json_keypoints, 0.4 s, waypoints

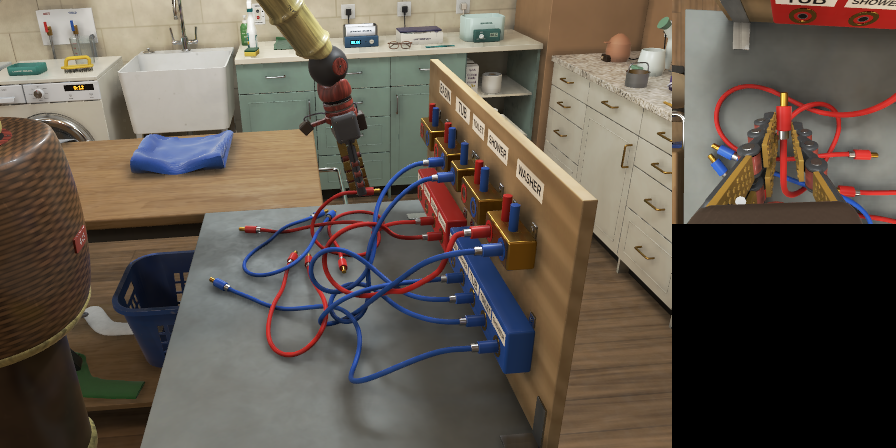R 728 297 130, 22 2 -98, 9 -100 0, 16. Base. Camera 593 -995 664, 5 90 -44, 100 -8 -4
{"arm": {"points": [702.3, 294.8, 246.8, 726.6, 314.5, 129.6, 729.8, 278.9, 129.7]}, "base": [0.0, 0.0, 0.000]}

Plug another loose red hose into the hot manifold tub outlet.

{"arm": {"points": [751.3, 285.2, 240.7, 779.1, 295.0, 124.0, 779.3, 274.9, 124.0]}, "base": [0.2, -0.1, 0.000]}
